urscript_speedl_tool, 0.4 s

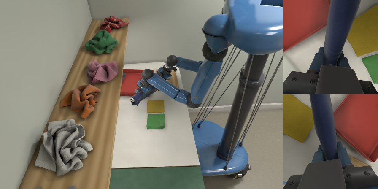R 45 983 1174, -43 90 7, -61 -34 72, 34. L -77 986 1072, -22 94 26, 60 34 -72, 36. Base. Camera 1855, -5 68 73, 100 8 0

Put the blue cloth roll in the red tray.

speedl(in_tool([0.000, 0.000, 0.000, 0.00, 0.00, 0.00]), a=5) # right
rq_move(187) # right
speedl(in_tool([0.000, 0.000, 0.000, 0.00, 0.00, 0.00]), a=5) # left
rq_move(181) # left
set_base([-0.003, 0.013, -0.076])
